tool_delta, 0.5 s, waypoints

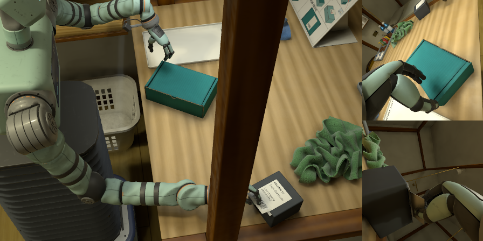R 205 1195 620, 82 45 -34, 55 -77 33, 0, tips 14 35 103, 18 46 104, 4 43 104. L -94 1142 1182, -12 99 7, -85 -14 50, 48, tips 13 -9 104, 17 -69 105, 4 -69 105. Base. Camera 2082, -1 79 61, 100 1 0

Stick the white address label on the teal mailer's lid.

R477533468t500504499i499496499m500496498 L501501500500500500500t500500500i500500500m500500500 B500500500
